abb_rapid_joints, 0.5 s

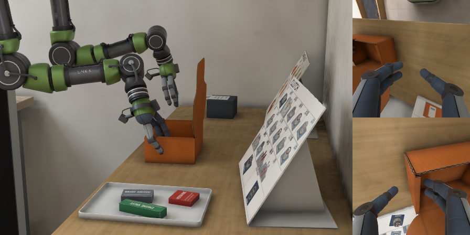R joints -19 1 95 -33 -84 -64, 541 -117 945, 39 22 -89, -7 98 21, 53, tips 0 -36 146, 12 34 147, -12 35 147. L joints 5 -4 111 -18 -90 -91, 498 237 999, 28 -36 -89, 4 93 -36, 35, tips 0 27 145, 12 -25 147, -12 -26 147. Torso joints 795. Base. Camera 904 -1536 1367, -21 95 -23, 98 22 -1
T_ROB_R: MoveAbsJ [-18.6,0.7,95.1,-33.3,-84.2,-64.4], vmax, fine, tool0;
T_ROB_R: g_MoveTo 53.3;
T_ROB_R: Set_thumb [0.0,-36.0,145.7];
T_ROB_R: Set_index [11.5,33.5,146.7];
T_ROB_R: Set_middle [-11.5,35.2,147.0];
T_ROB_L: MoveAbsJ [4.9,-3.7,110.6,-17.5,-90.5,-91.4], vmax, fine, tool0;
T_ROB_L: g_MoveTo 34.9;
T_ROB_L: Set_thumb [0.0,26.6,145.3];
T_ROB_L: Set_index [11.5,-25.1,146.9];
T_ROB_L: Set_middle [-11.5,-25.6,147.0];
Set_torso [795.4];
Set_base [0.0,0.0,0.0];

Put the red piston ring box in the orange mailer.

T_ROB_R: MoveAbsJ [-5.4,5.6,96.0,-32.4,-88.5,-78.3], vmax, fine, tool0;
T_ROB_R: g_MoveTo 74.3;
T_ROB_R: Set_thumb [0.0,-46.1,145.2];
T_ROB_R: Set_index [11.5,45.3,146.6];
T_ROB_R: Set_middle [-11.5,45.3,146.7];
T_ROB_L: MoveAbsJ [5.2,-3.5,110.3,-17.3,-90.3,-92.0], vmax, fine, tool0;
T_ROB_L: g_MoveTo 34.5;
T_ROB_L: Set_thumb [0.0,27.0,145.7];
T_ROB_L: Set_middle [-11.5,-25.5,147.4];
Set_base [0.0,0.1,0.0];
